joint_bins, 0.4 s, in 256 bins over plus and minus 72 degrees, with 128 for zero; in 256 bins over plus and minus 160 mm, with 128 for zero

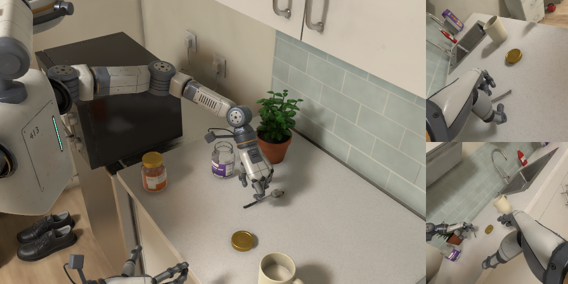R joints 56 78 -105 120 -93 -30 -123, 399 -130 96, 24 95 -21, 97 -25 -1, 96, tips 15 -12 123, 21 106 124, 4 107 125, -12 107 122, -28 105 102. L joints 79 41 -92 62 112 -48 -43, 571 176 40, 0 -1 -100, -61 79 -1, 28, tips 17 -16 109, 17 -74 108, 6 -44 74, -10 -40 66, -22 -39 59. Torso joints 641. Camera 622 -682 857, -15 79 -60, 98 19 0

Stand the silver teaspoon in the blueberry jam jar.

128 128 128 128 128 128 128 255 128 128 128 128 128 128 128 128 128 128 128 128 128 128 128 127 127 128 127 128 128 127 42 127 126 127 128 131 127 128 128 128 128 128 128 128 128 128 128
